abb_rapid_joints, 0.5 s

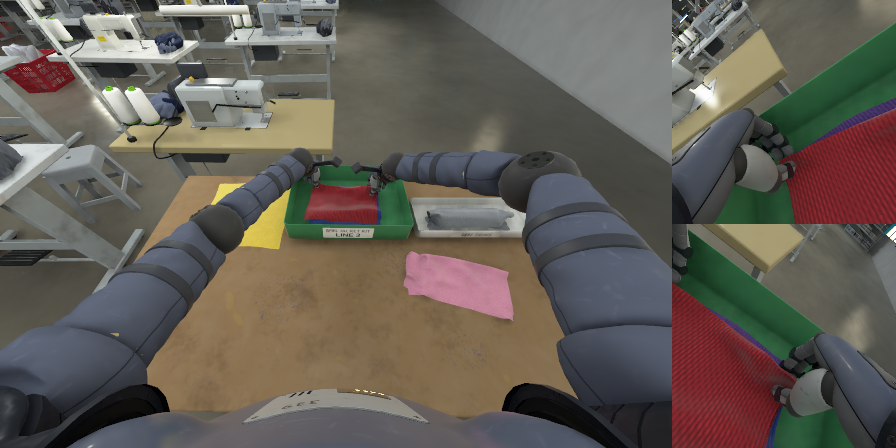R joints 86 18 -121 58 70 -33 64, 723 -132 46, 0 7 -100, 100 0 0, 5, tips 15 38 123, 21 58 125, 4 58 125, -12 56 122, -28 60 109. L joints 65 2 -62 33 35 -46 37, 769 72 42, 5 -7 -100, -100 0 -5, 7, tips 15 -38 123, 21 -59 125, 4 -60 125, -12 -60 121, -28 -62 109. Torso joints 715. Base. Head 0 52. Camera 125 0 620, 61 0 -79, 0 -100 0
T_ROB_R: MoveAbsJ [86.3,18.0,-121.2,58.0,69.8,-32.9,63.6], vmax, fine, tool0;
T_ROB_R: g_MoveTo 4.7;
T_ROB_R: Set_thumb [15.3,38.1,123.4];
T_ROB_R: Set_index [20.9,57.9,124.7];
T_ROB_R: Set_middle [4.0,57.9,124.8];
T_ROB_R: Set_ring [-12.4,56.1,121.7];
T_ROB_R: Set_little [-27.9,60.1,109.2];
T_ROB_L: MoveAbsJ [64.9,2.4,-62.1,32.8,34.9,-45.9,37.1], vmax, fine, tool0;
T_ROB_L: g_MoveTo 6.7;
T_ROB_L: Set_thumb [15.1,-38.0,123.4];
T_ROB_L: Set_index [20.6,-59.2,125.3];
T_ROB_L: Set_middle [4.0,-60.4,124.8];
T_ROB_L: Set_ring [-12.3,-60.3,121.5];
T_ROB_L: Set_little [-27.5,-62.0,109.2];
Set_torso [715.5];
Set_base [0.0,0.0,0.0];
Set_head [-0.1,52.1];

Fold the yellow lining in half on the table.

T_ROB_R: MoveAbsJ [85.0,16.4,-119.6,52.8,74.0,-32.7,57.4], vmax, fine, tool0;
T_ROB_R: g_MoveTo 24.8;
T_ROB_R: Set_thumb [14.9,26.0,124.4];
T_ROB_R: Set_index [21.0,67.6,124.9];
T_ROB_R: Set_middle [4.0,67.1,125.2];
T_ROB_R: Set_ring [-12.5,67.9,121.7];
T_ROB_R: Set_little [-27.7,69.9,109.2];
T_ROB_L: MoveAbsJ [65.1,2.0,-62.0,31.8,35.2,-45.5,36.6], vmax, fine, tool0;
T_ROB_L: g_MoveTo 24.0;
T_ROB_L: Set_thumb [15.1,-26.5,124.5];
T_ROB_L: Set_index [20.7,-66.5,125.7];
T_ROB_L: Set_middle [4.1,-66.5,125.3];
T_ROB_L: Set_ring [-12.4,-67.1,121.5];
T_ROB_L: Set_little [-27.4,-69.0,109.2];
